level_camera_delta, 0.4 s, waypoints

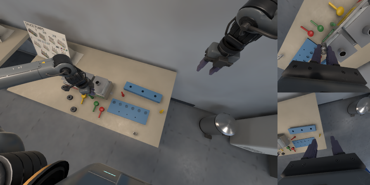R 304 409 273, 0 100 1, 94 0 -34, 46. L -319 671 268, 1 100 0, -19 0 98, 21. Base. Head 19 69. Camera 868, 0 93 36, 100 0 0

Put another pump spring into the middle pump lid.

R500500500 L398471626500500501490 B500500500 E500499
